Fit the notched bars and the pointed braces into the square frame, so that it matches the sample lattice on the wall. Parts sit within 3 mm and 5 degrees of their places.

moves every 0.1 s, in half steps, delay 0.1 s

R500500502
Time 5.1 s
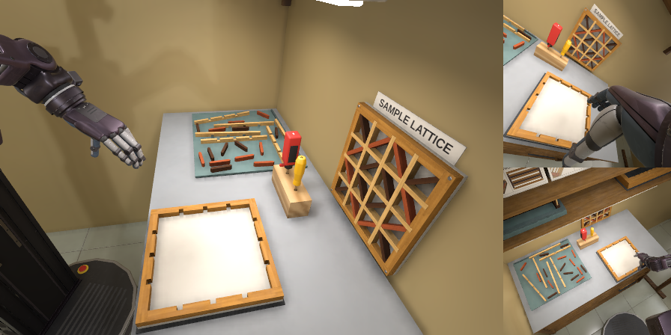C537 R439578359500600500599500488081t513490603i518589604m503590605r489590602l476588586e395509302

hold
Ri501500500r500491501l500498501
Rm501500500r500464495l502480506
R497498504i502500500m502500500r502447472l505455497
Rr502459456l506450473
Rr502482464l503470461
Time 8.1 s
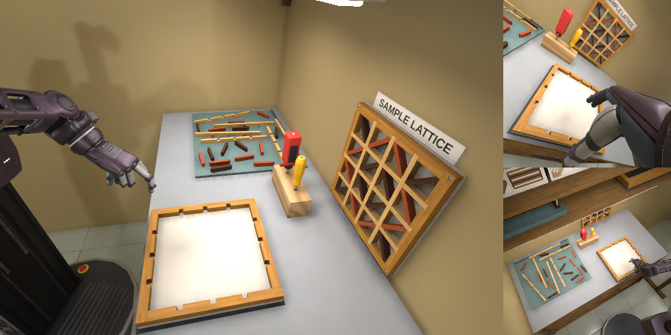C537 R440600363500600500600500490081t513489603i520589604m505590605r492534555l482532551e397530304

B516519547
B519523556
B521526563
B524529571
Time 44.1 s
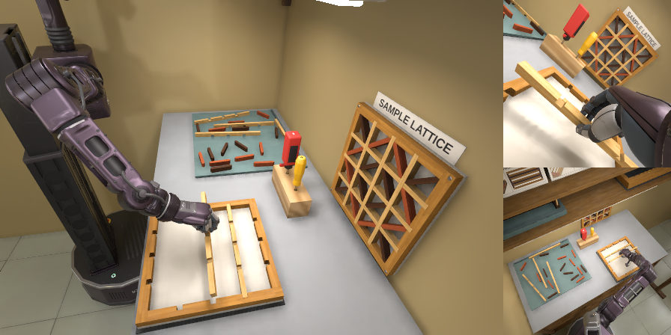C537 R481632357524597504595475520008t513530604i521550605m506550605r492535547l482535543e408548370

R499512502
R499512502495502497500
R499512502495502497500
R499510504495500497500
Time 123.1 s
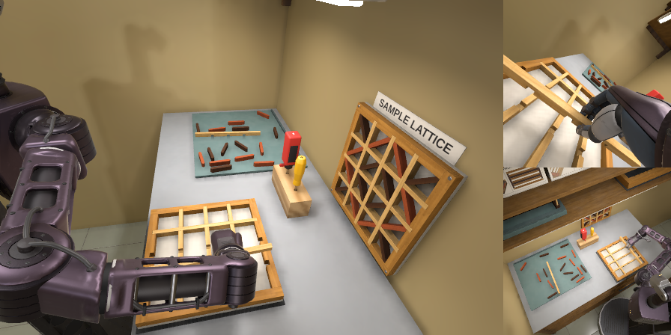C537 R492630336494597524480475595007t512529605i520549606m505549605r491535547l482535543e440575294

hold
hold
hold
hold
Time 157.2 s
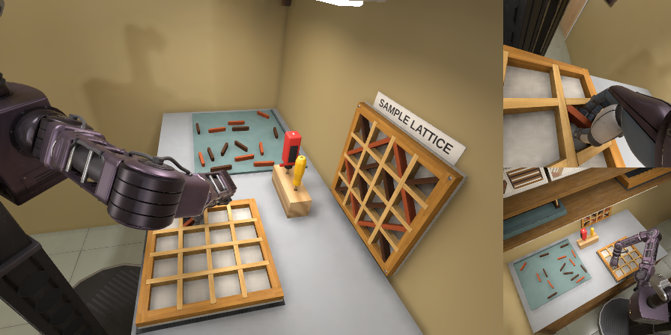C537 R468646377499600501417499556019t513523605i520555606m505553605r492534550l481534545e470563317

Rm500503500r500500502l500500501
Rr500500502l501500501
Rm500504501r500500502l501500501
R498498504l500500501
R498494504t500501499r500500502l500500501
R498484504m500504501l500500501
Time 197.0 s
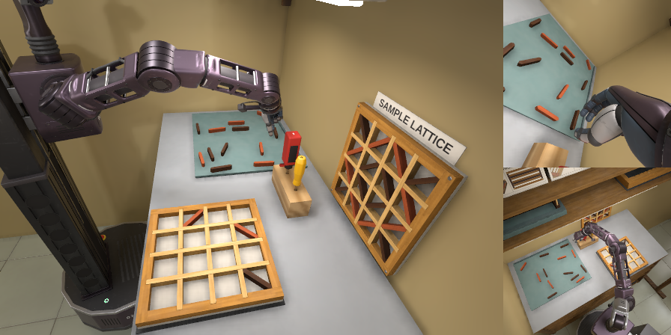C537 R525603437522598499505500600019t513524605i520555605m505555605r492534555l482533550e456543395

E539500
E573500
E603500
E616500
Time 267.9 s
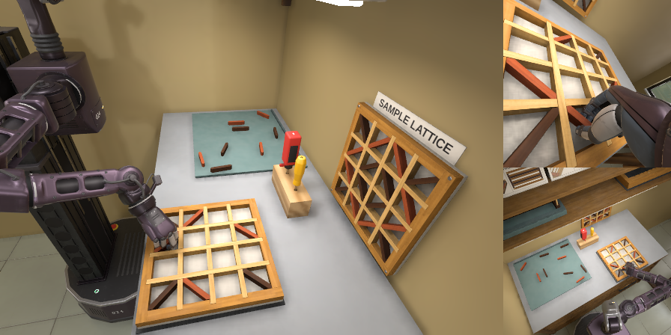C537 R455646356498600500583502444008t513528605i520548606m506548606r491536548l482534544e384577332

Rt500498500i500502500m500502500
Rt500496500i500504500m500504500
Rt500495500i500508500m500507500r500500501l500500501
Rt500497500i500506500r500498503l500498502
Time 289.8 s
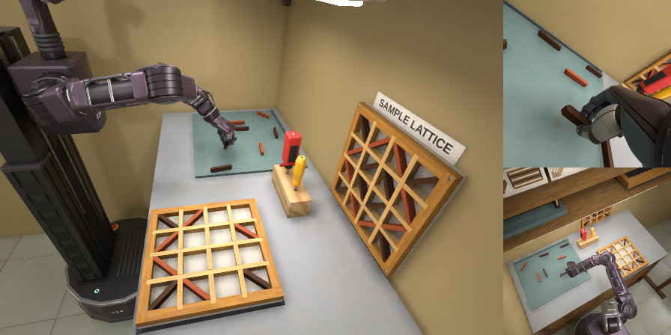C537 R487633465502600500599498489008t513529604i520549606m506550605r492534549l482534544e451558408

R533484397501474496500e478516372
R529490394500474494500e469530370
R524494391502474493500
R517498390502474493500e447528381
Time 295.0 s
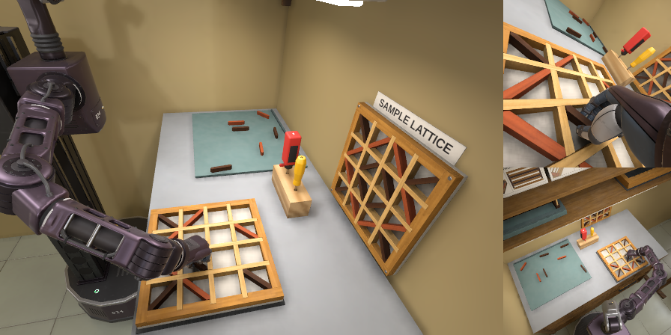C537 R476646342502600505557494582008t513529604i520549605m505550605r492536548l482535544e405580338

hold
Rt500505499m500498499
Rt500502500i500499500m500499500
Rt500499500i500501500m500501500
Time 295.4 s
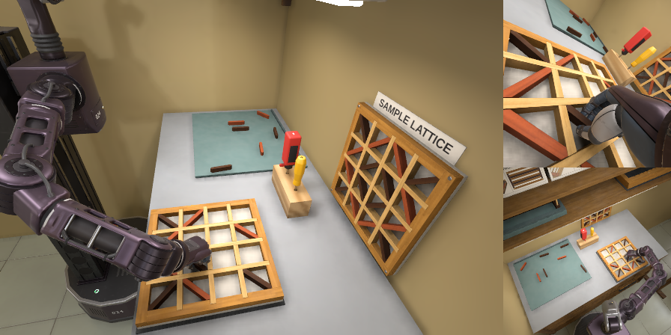C537 R476646342502600505557494582009t512529604i520549606m505550605r492536548l482535544e405580338

R500500502t500497500i500503500m500503500
Rt500496500i500503500m500503500
hold
Rm500502500
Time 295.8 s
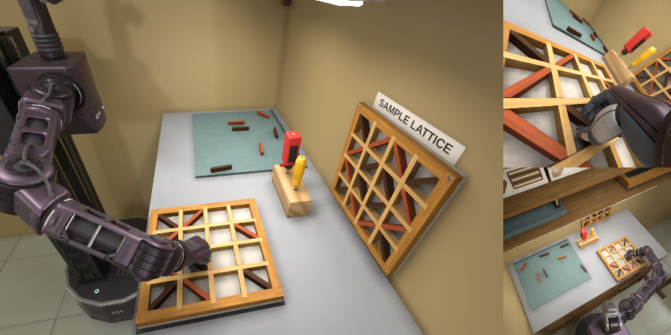C537 R476646342502600505557494582012t513527604i520552606m505552605r492536548l482535544e405580338

Rt500497500i500501500
Rt500496500
Rm500502500
hold
R499498502t500498501
R499494502m500502501
R500484502
R501474504t500501500
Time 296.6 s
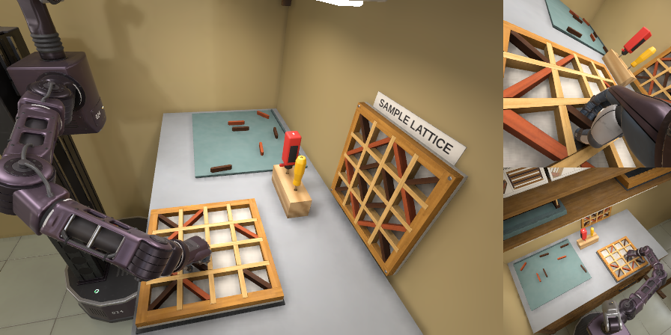C537 R475646342502600505557494582019t512523604i520554606m505554605r492536548l482535544e405580338

R500456515498498500500t500502500i500502500m500499500r500500501l500500501
R499446529498494500500m500499500r500499504
R503448559498484500500m501500500l501498503
R506460589500476500500m500501500r500498505l501498503
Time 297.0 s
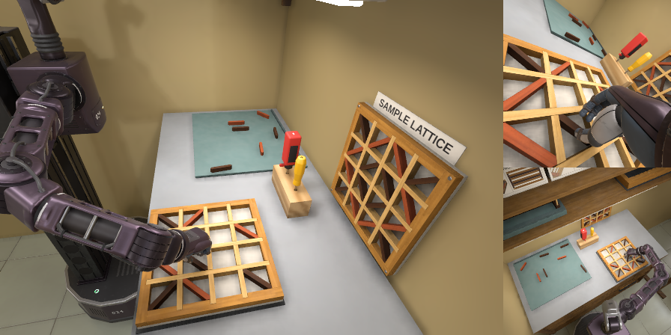C537 R476639344502600505556495583018t512524604i520555606m505554605r492535550l482535545e403578337

R509472609500470500500m500501500r500499504l500500502
R508480613498470500500t500499500l500500501
R508488613498470500500l500500501
R506492614498470500500l500499502
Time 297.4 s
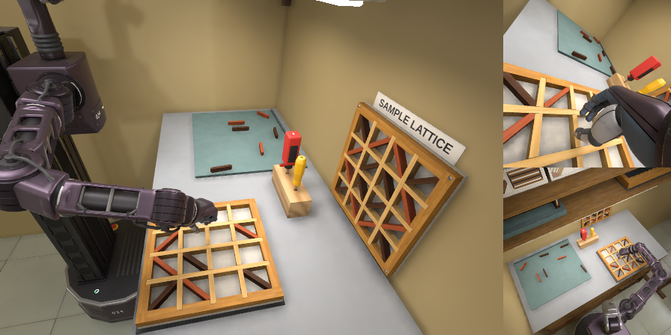C537 R477632363501600504540496592019t512524604i520556606m505555605r492534555l482533548e405578338

R507496616498468500500
R506498614498468500500l500500501
R509498615500468500500
R508498613500470500500
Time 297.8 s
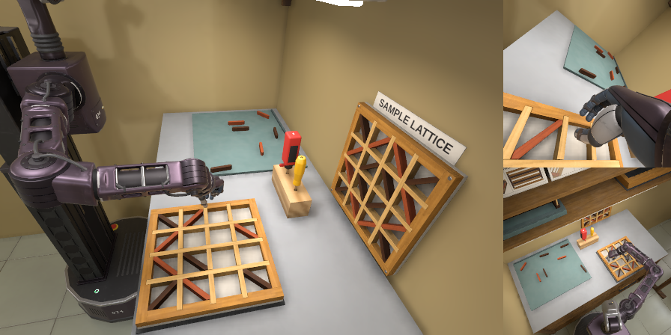C537 R479632382500600502522498598020t512523604i520556606m505555605r492534555l482532550e414580342

R507500616500470500500
R507500616498470499500
R507502616498468499500
R506502612498470499500
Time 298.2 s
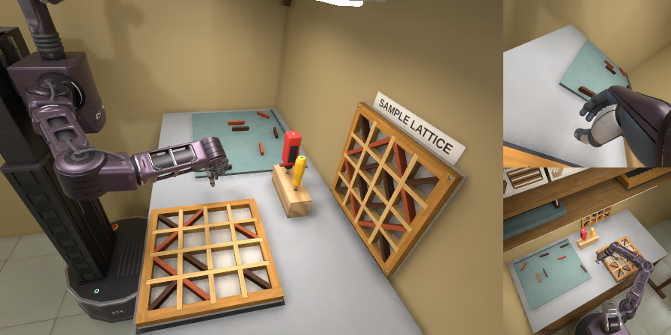C537 R481632408500600501498499600020t512523604i520556606m505555605r492534555l482533550e427583352

R506506612500470500500
R506506606500472498500
R505510592500476498500e544506567
R502512572500480498500
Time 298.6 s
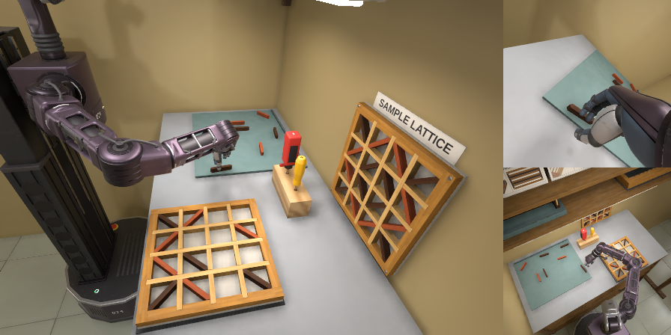C537 R482633429500600500478500598020t512523604i520556606m505555605r492534555l482533550e439586366

R502512547500488498500
R499512527500492500500
R499508511
R497504505
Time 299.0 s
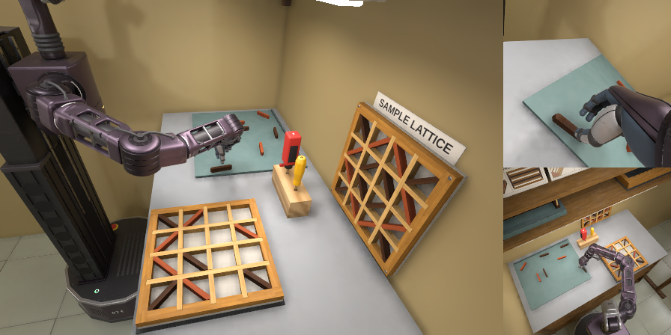C537 R483635440500600500468500595020t512523604i520556606m505555605r492534555l482533550e444587375

hold
hold
hold
R498510500
R498522500
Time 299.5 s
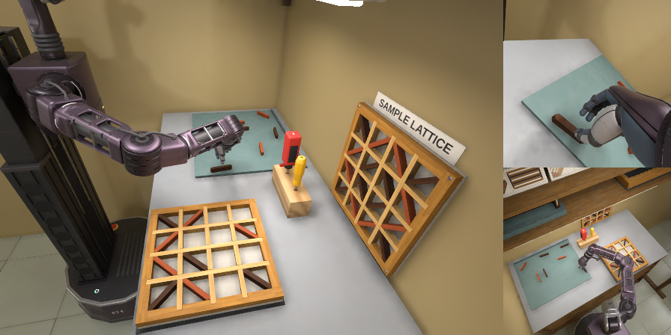C537 R483636440500600500468500595020t512523604i520556606m505555605r492534555l482533550e444587376

R498532500
R498534500
R498532499
R498526500
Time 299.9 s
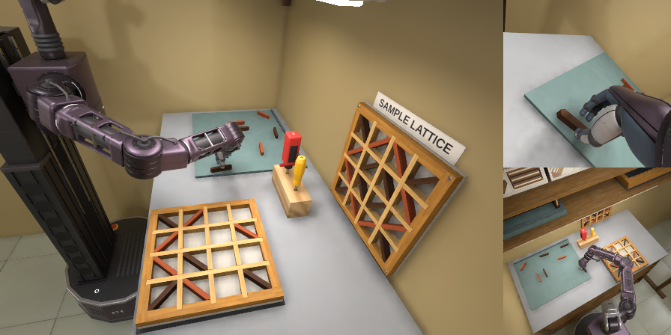C537 R483642440500600500468500595020t512523604i520556606m505555605r492534555l482533550e444590376

R498520500
R499512502
R496506501
hold
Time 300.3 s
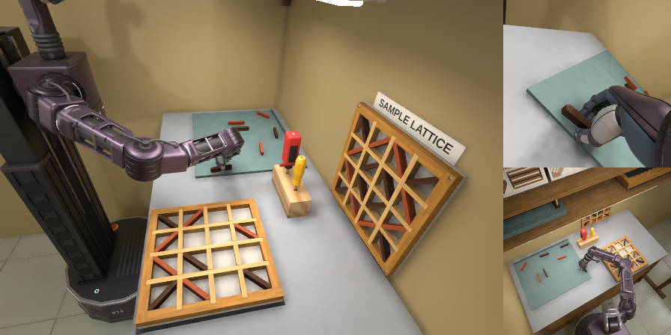C537 R483646440500600500468500595020t512523604i520556606m505555605r492534555l482533550e444592377

hold
hold
Rt500505500i500493499m500495500
hold
Rt500505500i500494500m500495500
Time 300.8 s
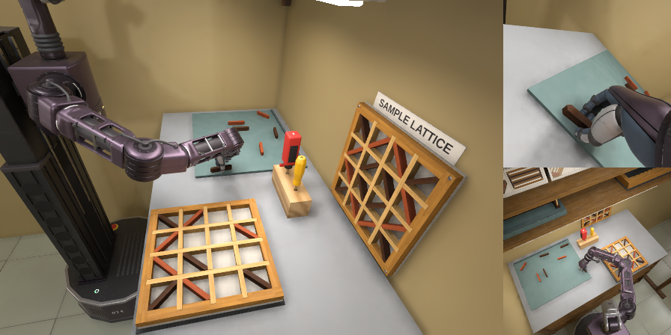C537 R483646440500600500468500595014t512526604i520552605m505553605r492534555l482533550e444593377

Rt500505500i500496500m500495500
Rt501500500i499501500m500495500
Rt501504499i499498499m500499499
Rt501509497i499496499m500498498r500500498l501501498
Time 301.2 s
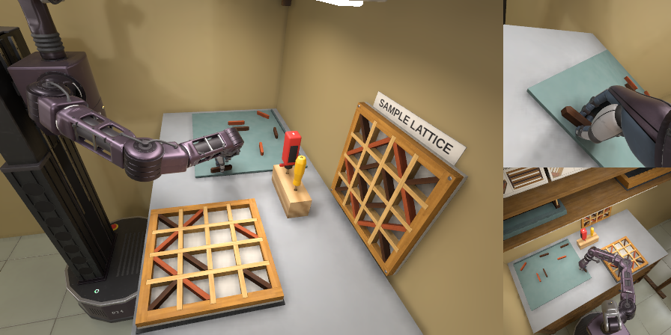C537 R483646440500600500468500595010t513527605i520550605m505549606r492534555l482533550e444593377

hold
Ri499495499m500496499r500500497l501500498
Rm500496498l500500498
Ri499495498r500500498l500500498
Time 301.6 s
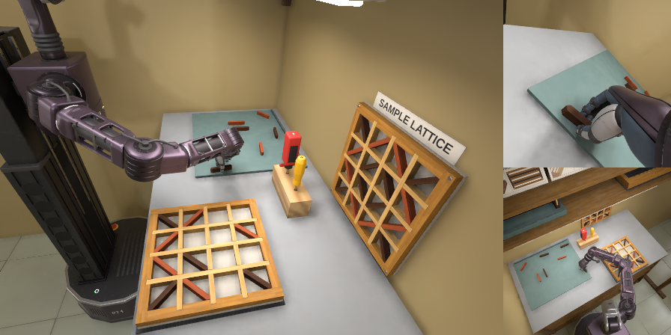C537 R483646440500600500468500595008t513528604i520549606m505549605r492534553l483533547e444593377

Rr500500498l500500498
R499496502
R499484502r500500498l500501498
R498470500
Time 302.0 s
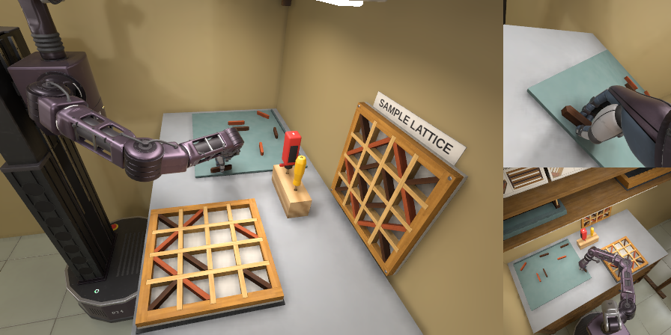C537 R483646440500600500468500595008t513528604i520549605m506549605r492534550l482533545e444592377

R499452490500504500500
R500438475502510500500r499501499e492466469
R502440444505520503500
R506450410507530504500
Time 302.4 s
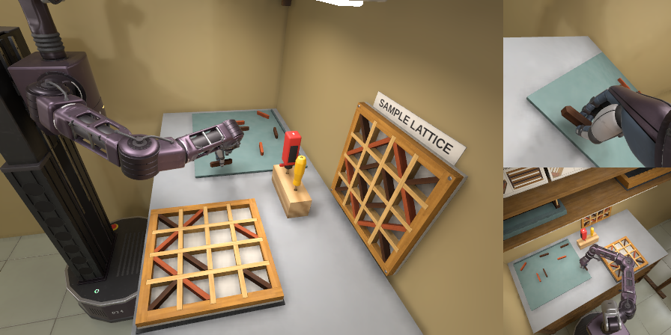C537 R483638438500600500470500595008t513528604i520549605m506549605r492534549l482534544e443589374

R506466387510538506500
R507478381509540504500
R507488383509540504500
R509492382511540501500
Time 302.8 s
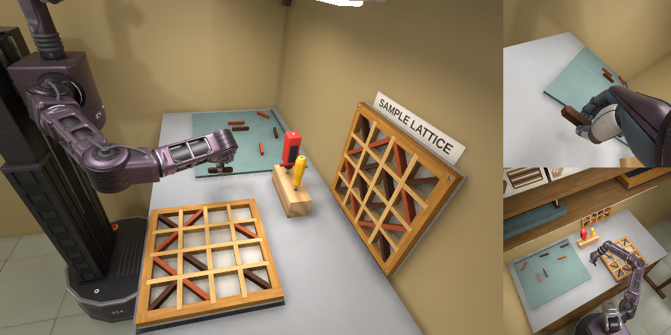C537 R485630415498600507497493600008t513528604i520549605m506549605r491535549l482534544e433585358

R507496381511542501500e440484443
R507500381511542501500
R507502381511540501500
R507506381510540499500
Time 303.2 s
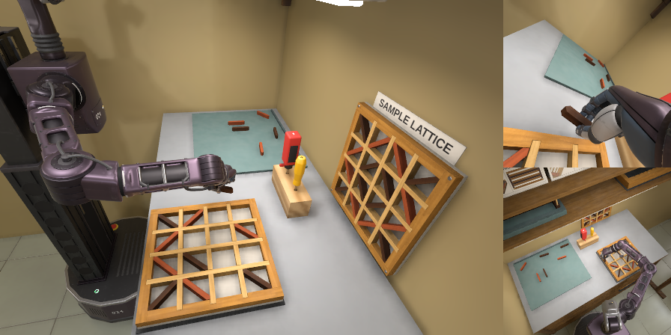C537 R487630391500599515525485596008t513528604i520548605m506549605r491535549l482534544e421583347

R506510385510538498500
R505516391508538498500
R505524414508530498500
R505530437506522499500
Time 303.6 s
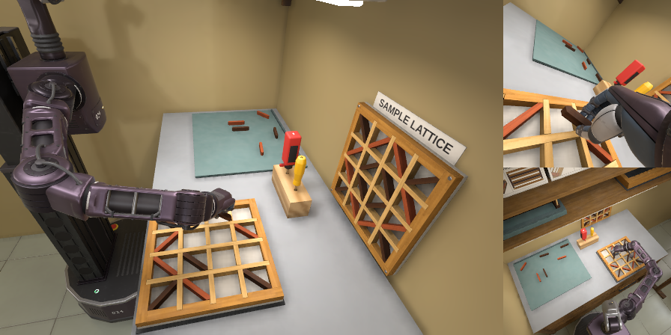C537 R488632369506597521549478585008t513528604i520548605m506549605r491535549l482534544e412582342

R502530467502512500500
R499524488
R498514500
hold
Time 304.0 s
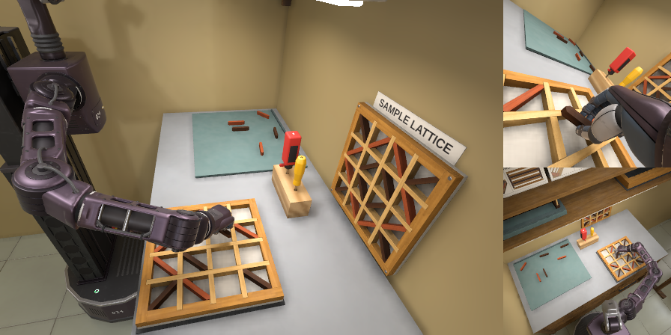C537 R489638362508597523555477580008t513528604i520548605m506549605r491535549l482534544e411584341

hold
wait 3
R499498504
hold
R501498504
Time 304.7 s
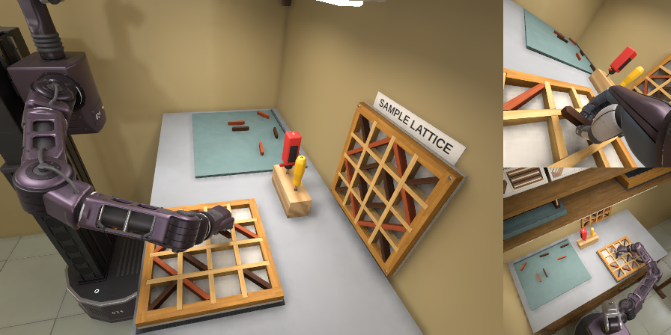C537 R489638363508597523555477581008t513528604i520548605m506549605r491535549l482534544e412584341

hold
hold
hold
R499502502502502500500
R499506502504502501500
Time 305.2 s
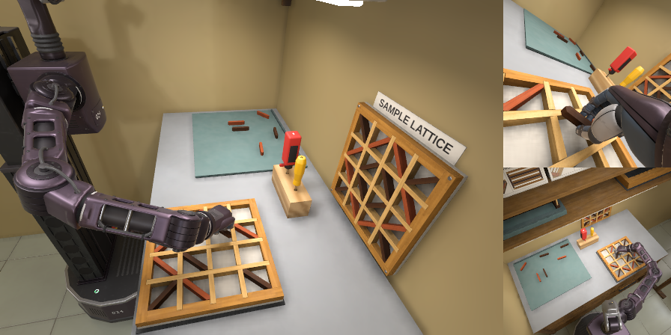C537 R489638363508597523555477581008t513528604i520548605m506549605r491535549l482534544e412585342

R498510500505504503500
R500512500505504503500
R499512502505502503500
R499508502t500508498m499497500r500501499
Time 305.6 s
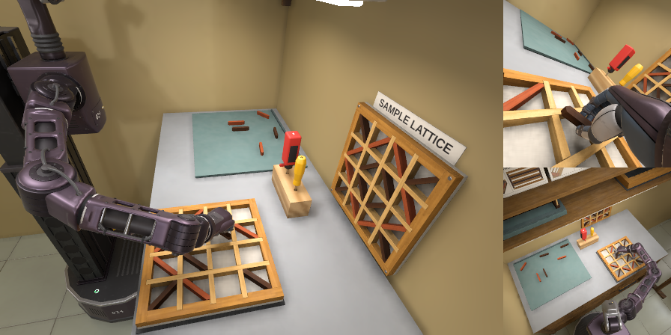C537 R489640363507596526557475578008t513528604i520548605m506549605r491535549l482534544e412586342

R500506500
R504502499
R504502499497502497500
R500502502494502491500
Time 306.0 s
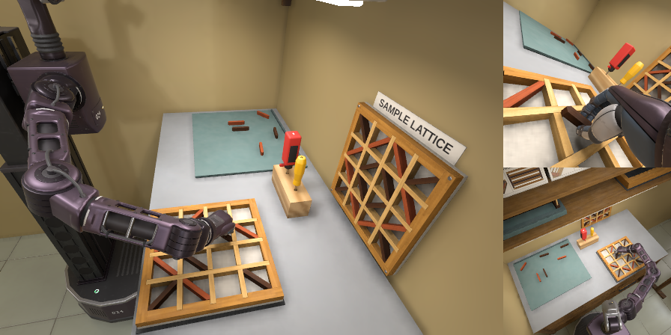C537 R489642362506596527557474578008t512528605i520548605m505549606r491535548l482534544e413587343

R497504503491500490500
R496502501490500494500
R499502502488500503500
R499502504484500510500
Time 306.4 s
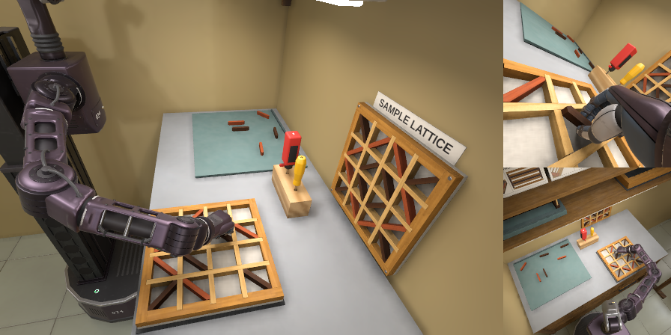C537 R489642362511597522556475579008t512528605i520548605m505549606r491535548l482534544e411586342

R502502508479498516500
R502502508475500517500m500496498
R502504508477500514500
R500506506485500508500
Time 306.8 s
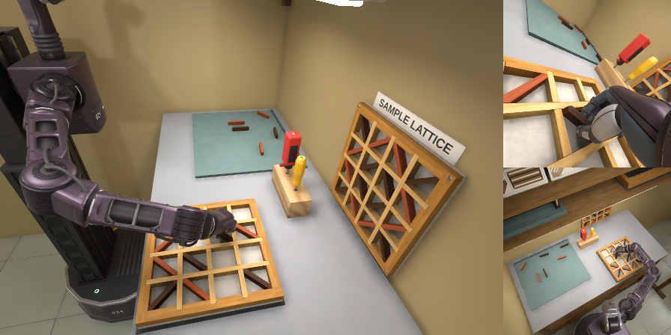C537 R490643363502600509557491582008t512528604i520549605m505550606r491535548l482534544e414585343

R499510504
R499510502
R499510502
R499508502
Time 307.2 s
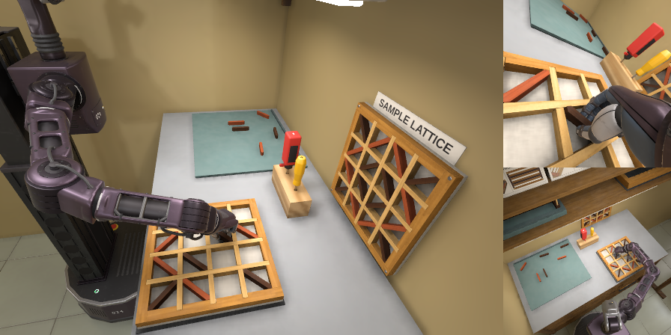C537 R490645363499600503557498582008t512528605i520549605m505549606r491535548l482534544e415585343

hold
hold
hold
Rt501504499i500498499m500498499
Rt499500500i500499500m500499500
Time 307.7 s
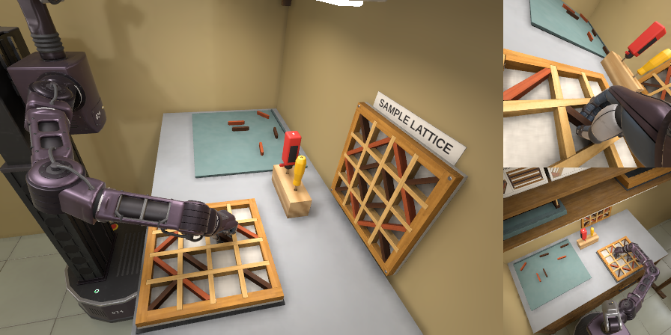C537 R490646363499600503557498582008t512528605i520549605m505549606r491535548l482534544e415586344

Rt500498500i500502500m500502500
Rt500496500i500504500m500504500
Rt500495500i500506500m500506500r500500501l500500501
Rt501496500m500504500
Rt501497500m500504500r500499505l500499504
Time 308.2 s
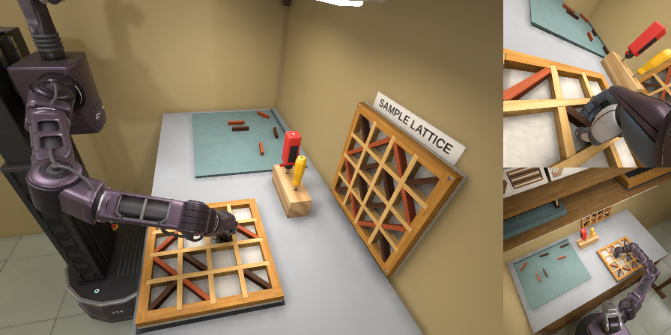C537 R490646363499600503557498582015t512525605i520553605m505552605r491535548l482534544e415586344

Rr500500504
Rt500501500m501504500r500500503l500500503
Rt500501500r500500502l500500501
Rl500500501
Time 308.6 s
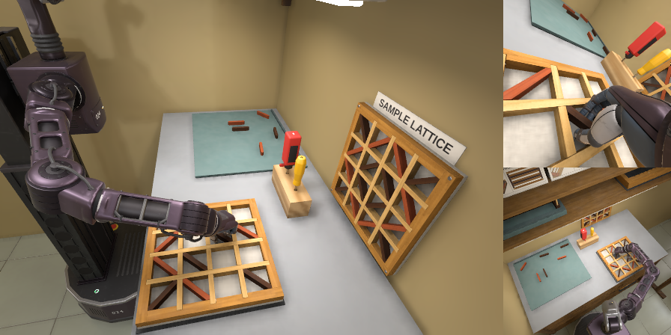C537 R489646363499600503557498582020t513522605i520555605m505554604r491535553l482534548e415585344

R500498502t500501500m500504501
R500492502r500500501l501500501
R500484502
R500470502
R499454502m500501501r500499501l500499501
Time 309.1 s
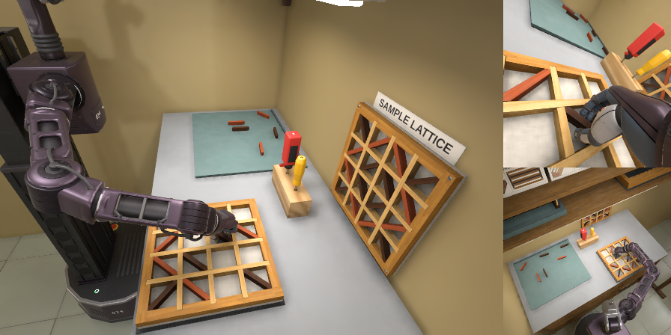C537 R490645363499600503557498582020t513523605i520555605m506557605r491535554l482533549e415585343

R497444503m500498500e496476493
R499440502
R498450500
R499466502m500499500
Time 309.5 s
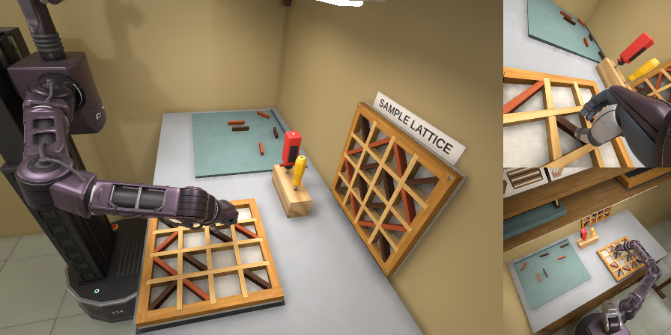C537 R490635363499600503557498582020t513524605i520555605m506556605r492534555l482532550e414581342

R499482502
hold
R498496500
hold
